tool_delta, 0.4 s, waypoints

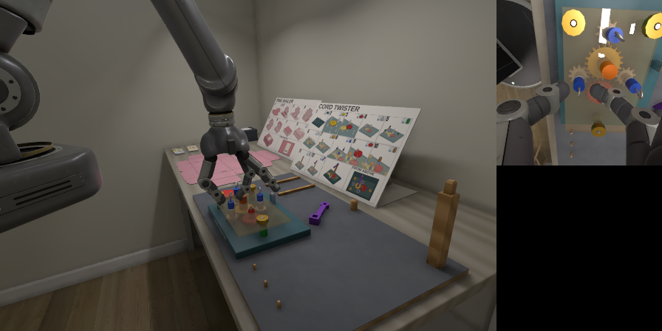R -67 268 583, 0 100 1, 93 0 37, 26, tips 0 -25 175, 30 117 163, 0 25 177, -30 114 165. Base. Camera 374, -2 32 95, 100 8 0

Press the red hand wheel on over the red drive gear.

R500500485500500500501t500499500i500507494m500500500r500511492 B500500500
